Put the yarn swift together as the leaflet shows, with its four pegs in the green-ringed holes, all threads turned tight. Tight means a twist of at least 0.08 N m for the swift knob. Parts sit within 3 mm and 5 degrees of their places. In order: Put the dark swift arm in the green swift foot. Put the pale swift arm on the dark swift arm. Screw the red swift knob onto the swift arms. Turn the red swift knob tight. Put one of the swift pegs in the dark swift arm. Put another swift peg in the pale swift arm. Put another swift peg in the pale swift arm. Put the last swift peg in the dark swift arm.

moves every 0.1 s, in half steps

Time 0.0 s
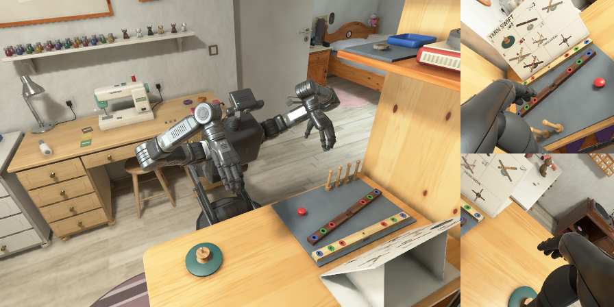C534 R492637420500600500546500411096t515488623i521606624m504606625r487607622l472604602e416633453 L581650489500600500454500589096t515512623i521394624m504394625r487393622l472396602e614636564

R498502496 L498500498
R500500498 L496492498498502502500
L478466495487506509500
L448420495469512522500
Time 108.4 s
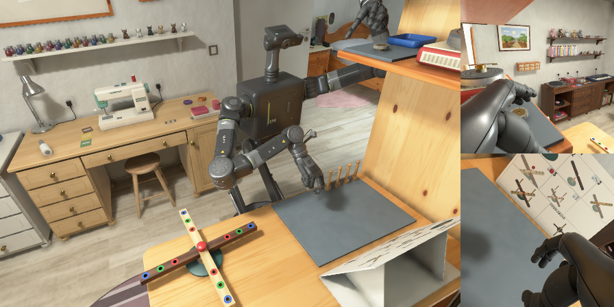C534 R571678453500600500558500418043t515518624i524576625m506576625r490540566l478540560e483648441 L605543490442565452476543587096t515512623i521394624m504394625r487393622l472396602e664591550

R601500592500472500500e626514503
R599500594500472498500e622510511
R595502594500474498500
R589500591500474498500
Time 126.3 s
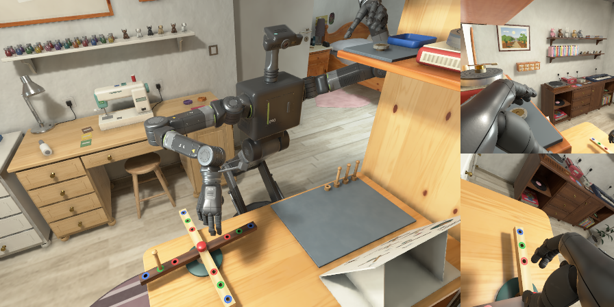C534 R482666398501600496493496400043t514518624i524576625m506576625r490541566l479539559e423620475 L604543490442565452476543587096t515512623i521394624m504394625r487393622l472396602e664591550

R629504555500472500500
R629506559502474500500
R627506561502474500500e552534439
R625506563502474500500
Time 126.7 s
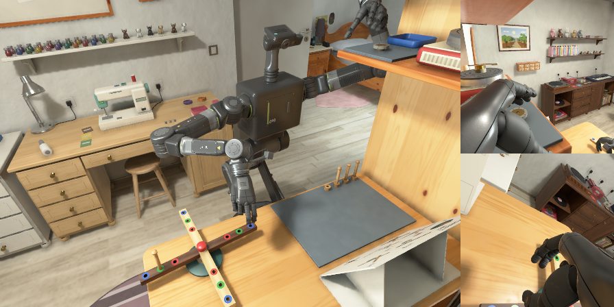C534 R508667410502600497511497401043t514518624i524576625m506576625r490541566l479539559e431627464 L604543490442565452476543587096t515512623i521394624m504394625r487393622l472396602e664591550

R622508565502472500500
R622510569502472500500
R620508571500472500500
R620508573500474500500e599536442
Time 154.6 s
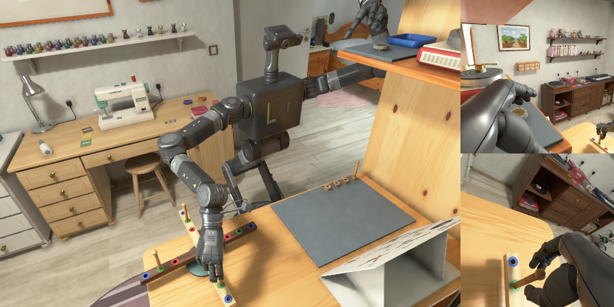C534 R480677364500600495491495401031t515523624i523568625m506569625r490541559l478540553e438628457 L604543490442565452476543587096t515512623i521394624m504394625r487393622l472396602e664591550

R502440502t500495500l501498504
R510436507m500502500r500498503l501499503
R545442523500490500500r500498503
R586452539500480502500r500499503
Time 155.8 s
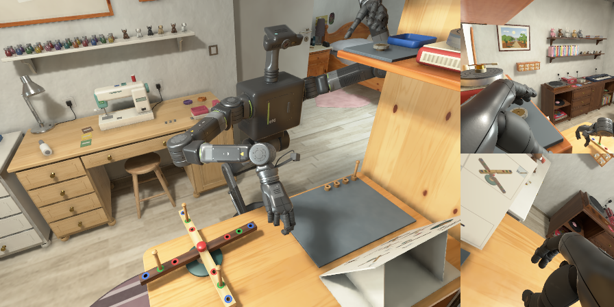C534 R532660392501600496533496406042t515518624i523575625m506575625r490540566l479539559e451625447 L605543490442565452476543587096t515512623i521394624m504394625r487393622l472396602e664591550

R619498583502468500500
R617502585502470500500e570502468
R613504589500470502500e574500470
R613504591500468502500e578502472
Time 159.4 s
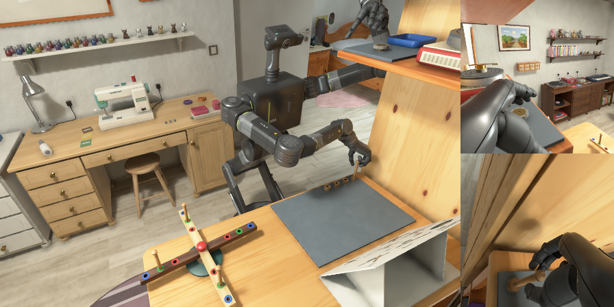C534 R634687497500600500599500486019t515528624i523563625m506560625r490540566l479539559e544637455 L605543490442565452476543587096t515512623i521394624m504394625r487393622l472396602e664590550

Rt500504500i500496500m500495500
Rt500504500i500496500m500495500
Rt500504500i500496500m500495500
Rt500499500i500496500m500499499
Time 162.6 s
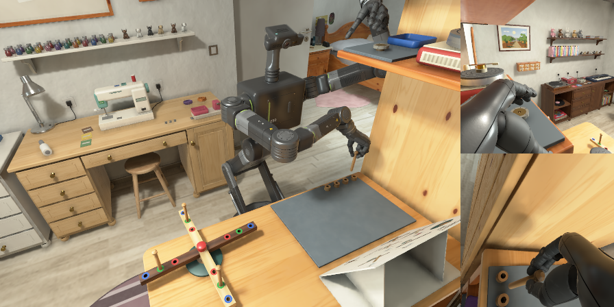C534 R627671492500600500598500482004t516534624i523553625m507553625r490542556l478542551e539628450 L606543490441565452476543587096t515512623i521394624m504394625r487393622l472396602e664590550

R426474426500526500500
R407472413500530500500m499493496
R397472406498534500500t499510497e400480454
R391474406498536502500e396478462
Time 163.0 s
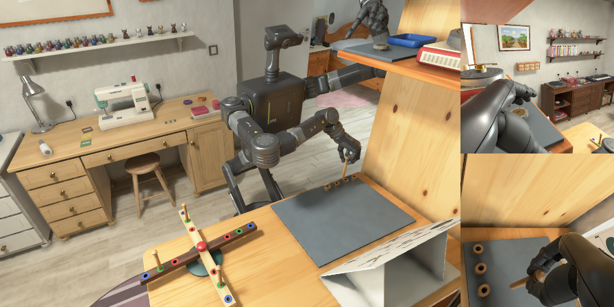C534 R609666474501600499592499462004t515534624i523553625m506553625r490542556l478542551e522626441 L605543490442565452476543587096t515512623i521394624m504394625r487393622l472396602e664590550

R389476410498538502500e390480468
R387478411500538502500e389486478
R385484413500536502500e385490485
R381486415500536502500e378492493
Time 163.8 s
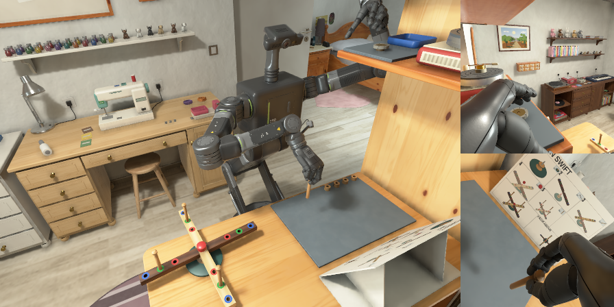C534 R561662440500600498561499421003t515534624i523553625m506553625r490542556l478542551e474622438 L605543490442565452476543587096t515512623i521394624m504394625r487393622l472396602e664591550

R372504435500538502500e379502541
R369506436498536502500e385502552
R367512440498536502500e386500562
R369514446500536502500
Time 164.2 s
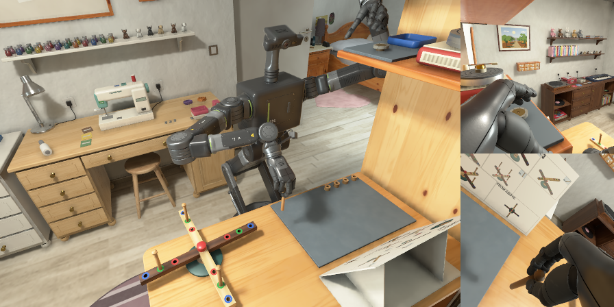C534 R535664428499600498538498408003t515534624i523553625m506553625r490542556l478542551e449622448 L605543490442565452476543587096t515512623i521394624m504394625r487393622l472396602e664591550

R369516448500538500500
R366520452498536500500
R368522456498536502500
R374522461498534502500t498510497i500498500m500493496
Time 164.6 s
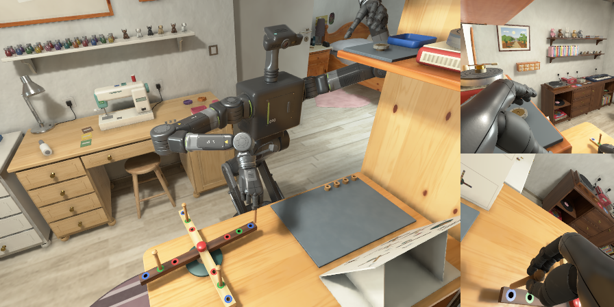C534 R508668418498600498514498401003t515534624i523553625m506553625r490542556l478542551e431622464 L604543490442565452476543587096t515512623i521394624m504394625r487393622l472396602e664591550

R400520470498528502500
R429514480498518500500
R465508490500510500500
R486502497t498507498i500499499m499494497
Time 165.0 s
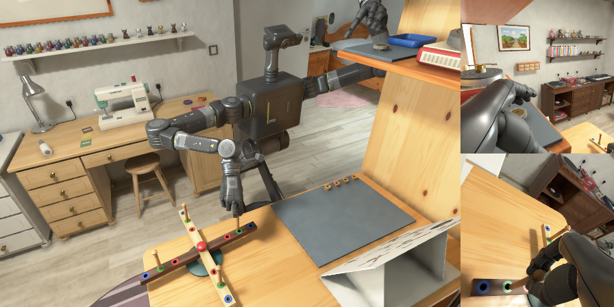C534 R495671415498600497502497400004t515534624i524552625m506553625r490542556l478542551e424621474 L604543490442565452476543587096t515512623i521394624m504394625r487393622l472396602e664591550

hold
R502498500500500502500
hold
hold
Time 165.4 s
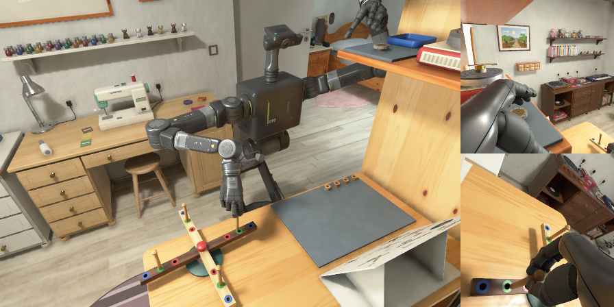C534 R495671415497600497502498400004t515534624i524552625m505553625r490542556l478542551e424621474 L604543490442565452476543587096t515512623i521394624m504394625r487393622l472396602e664591550

R506500502500500498500
R508502502500500494500
R504506502
R498506500
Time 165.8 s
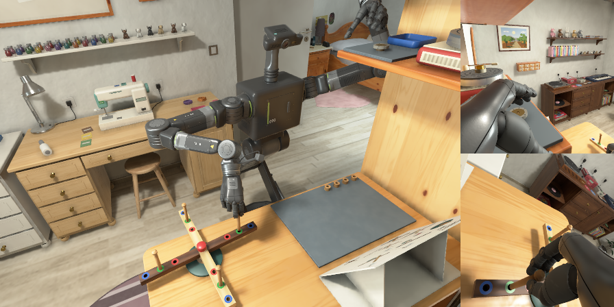C534 R496672415500600498502498400004t515534624i524552625m505553625r490542556l478542551e423621475 L604543490442565452476543587096t515512623i521394624m504394625r487393622l472396602e664591550

R496504500
hold
hold
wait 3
R506498500
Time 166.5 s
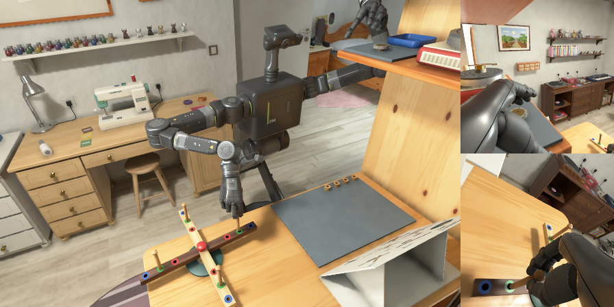C534 R495673415500600498502498400004t515534624i524552625m505553625r490542556l478542551e423621475 L604543490442565452476543587096t515512623i521394624m504394625r487393622l472396602e664591550

hold
hold
hold
R502500502
R502504502498498500500
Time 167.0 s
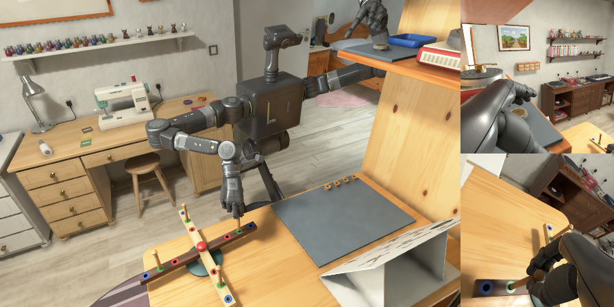C534 R496673415500600498502498400004t515534624i524552625m505553625r490542556l478542551e423621475 L604543490442565452476543587096t515512623i521394624m504394625r487393622l472396602e664591550

R502510502
R500510500
R500510500
R500508500
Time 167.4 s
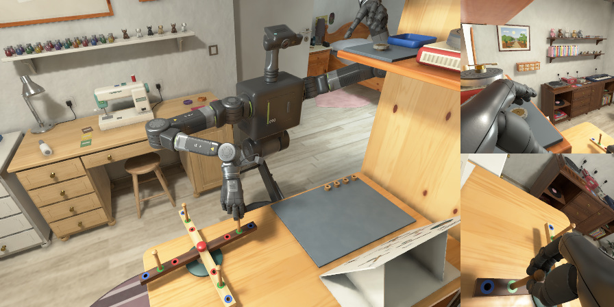C534 R496675415500600497503497400004t515534624i524552625m505553625r490542556l478542551e423621475 L604543490442565452476543587096t515512623i521394624m504394625r487393622l472396602e664591550

R502508500
R502508500
R502510500
R500508500
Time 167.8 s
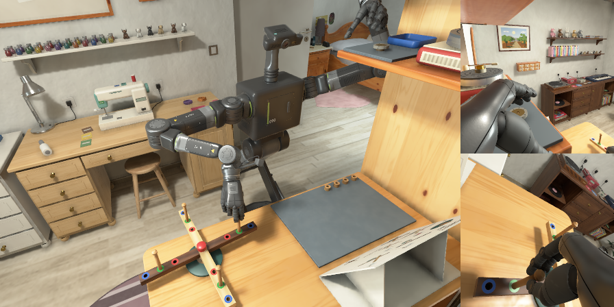C534 R496677415500600497503497400003t515534624i524552625m505553625r490542556l478542551e423621475 L604543490442565452476543587096t515512623i521394624m504394625r487393622l472396602e664591550

R500508500
hold
R502502502
hold
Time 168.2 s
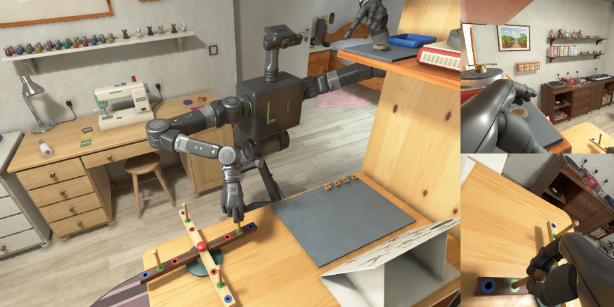C534 R496678415500600497503497400003t515534624i524552625m505553625r490542556l478542551e423621475 L604543490442565452476543587096t515512623i521394624m504394625r487393622l472396602e664591550

hold
Rt499507498i499499500
Rt500503499m500497499
Rt500499500i501500500m500501500
Ri501501500
Rt500499500i500502500m500502500
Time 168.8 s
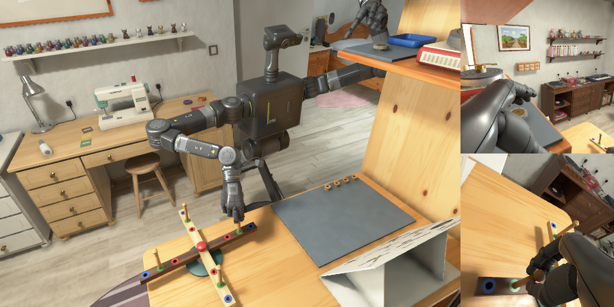C534 R496678415500600497503497400006t515533624i524553625m505554625r490542556l478542551e423621475 L604543490442565452476543587096t515512623i521394624m504394625r487393622l472396602e664591550

Rt500498500i500503500m500502500
Rt500497500i500504500m500503500
Rt500491500i500512500m500512500r500498503l500500502
R502494500t500487500i500517500m500517500r500498506l500499503
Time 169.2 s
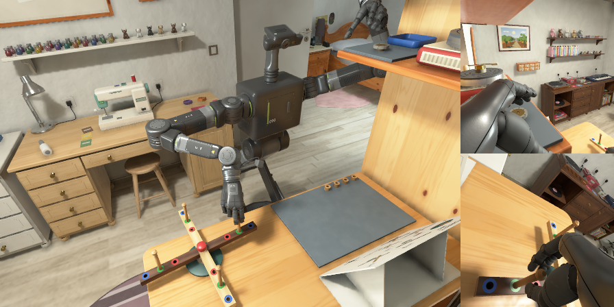C534 R496678415500600497503497400021t515526624i524562625m505563625r490541558l478542552e423621475 L604543490442565452476543587096t515512623i521394624m504394625r487393622l472396602e664591550

R502478500t500487500i500516500m501516500r500498506l501498506
R502462500t500493500r500500502l500499504
R500450500t500498500r500500502l500500503
R504444502i500502500r500500502l500500502
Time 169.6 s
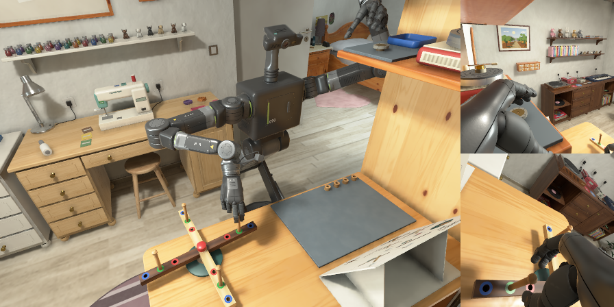C534 R496671415500600497503497400043t515517624i524575625m506575625r490540563l478540557e423621475 L604543490442565452476543587096t515512623i521394624m504394625r487393622l472396602e664591550

R526434505
R554426509r500500502
R585428513r500500502l501500501e557498421
R607438518e577492406
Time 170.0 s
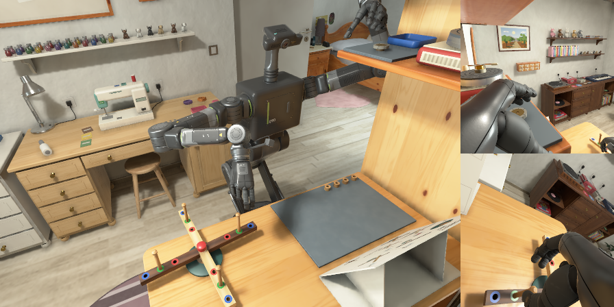C534 R507657417500600497503497400043t515518624i524576625m506575625r490540565l479540559e429621467 L604543490442565452476543587096t515512623i521394624m504394625r487393622l472396602e664591550

R617452519l500499501e598490401
R615464521e605488410
R593476517
R565484514
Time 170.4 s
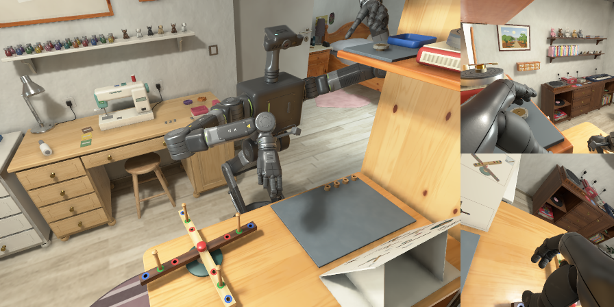C534 R528651420499600497503497400043t515517624i524576625m506575625r490540566l478539560e448618449 L605543490442565452476543587096t515512623i521394624m504394625r487393622l472396602e664591550

R534492508l501500500
hold
hold
hold
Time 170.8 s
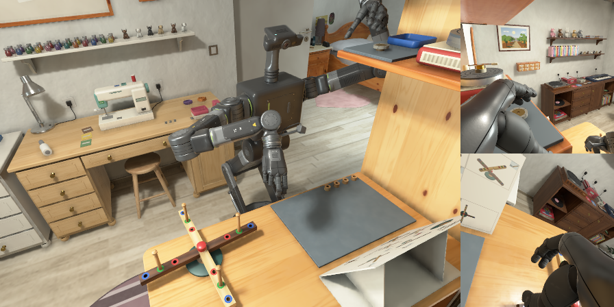C534 R531650421500600497503497400043t515518624i524576625m506575625r490540566l479539560e453618446 L605543490442565452476543587096t515512623i521394624m504394625r487393622l472396602e664591550

hold
hold
hold
hold
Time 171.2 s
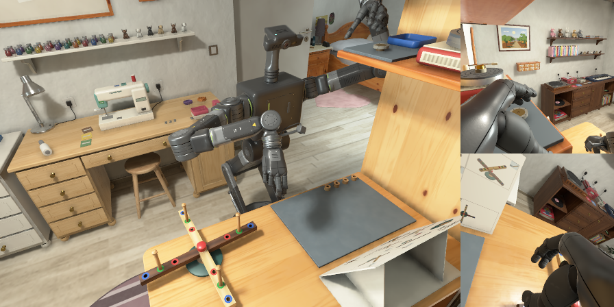C534 R531650421500600497503497400043t515517624i524576625m506575625r490540566l479539560e453618446 L605543490442565452476543587096t515512623i521394624m504394625r487393622l472396602e664591550

hold
hold
hold
hold
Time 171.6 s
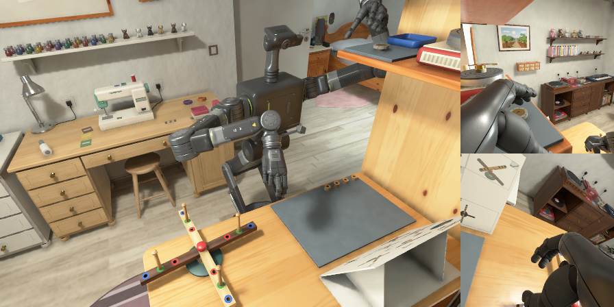C534 R531650421500600497503497400043t515517624i524576625m506575625r490540566l479539560e453618446 L605543490442565452476543587096t515512623i521394624m504394625r487393622l472396602e664591550

done
